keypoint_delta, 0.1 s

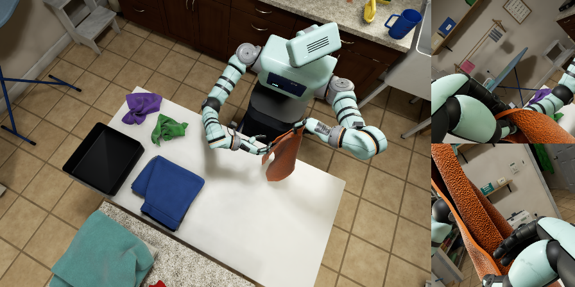R 213 899 375, 83 23 50, 52 -1 -86, 22, tips 13 22 104, 17 56 105, 3 57 105. L 276 715 335, -33 92 21, 78 39 -48, 0, tips 13 -35 104, 18 -42 105, 3 -42 105. Base. Camera 2014, 1 93 37, 100 -1 0

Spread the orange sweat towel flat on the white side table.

R500500500498500504502500496t500500500i500500500m500500500 L500500500500500500500500500t505464477i496526484m502513491 B500500500
